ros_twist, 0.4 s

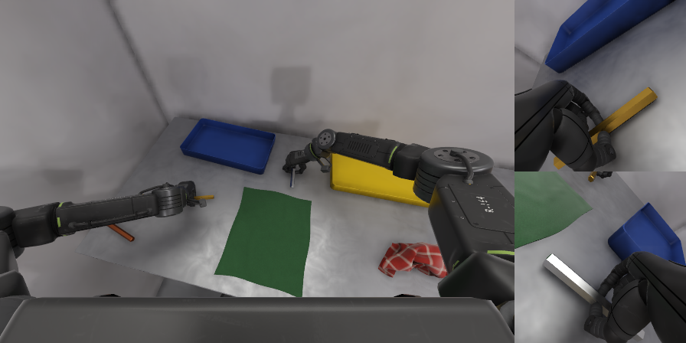R 555 -137 867, 0 0 -100, 16 99 0, 3, tips 15 26 90, 15 47 91, 5 37 54, -8 34 49, -18 34 44. L 442 227 866, 0 0 -100, -99 -13 0, 3, tips 15 -27 90, 15 -48 92, 5 -37 54, -8 -34 49, -18 -34 44. Base. Head 0 54. Camera 128 1 1476, 58 0 -81, 0 -100 0

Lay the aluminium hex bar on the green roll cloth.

right_twist: {linear: {x: -0.035, y: -0.037, z: 0.183}, angular: {x: 0.00, y: -0.01, z: -0.39}}
right_gripper: {position: 0.000}
right_thumb: {thumb_x: 0.000, thumb_y: 0.000, thumb_z: 0.000}
right_index: {index_x: 0.000, index_y: 0.000, index_z: 0.000}
right_middle: {middle_x: 0.000, middle_y: 0.000, middle_z: 0.000}
right_ring: {ring_x: 0.000, ring_y: 0.002, ring_z: -0.002}
right_little: {little_x: -0.001, little_y: 0.004, little_z: -0.004}
left_twist: {linear: {x: -0.002, y: 0.016, z: 0.197}, angular: {x: 0.02, y: 0.02, z: -0.11}}
left_gripper: {position: 0.000}
left_thumb: {thumb_x: 0.000, thumb_y: 0.000, thumb_z: 0.000}
left_index: {index_x: 0.000, index_y: 0.000, index_z: 0.000}
left_middle: {middle_x: 0.000, middle_y: -0.003, middle_z: -0.002}
left_ring: {ring_x: 0.000, ring_y: 0.000, ring_z: 0.000}
left_little: {little_x: -0.001, little_y: -0.002, little_z: -0.002}
cmd_vel: {linear: {x: 0.000, y: 0.000}, angular: {z: 0.000}}
head: {pan: 0.00, tilt: 0.00}
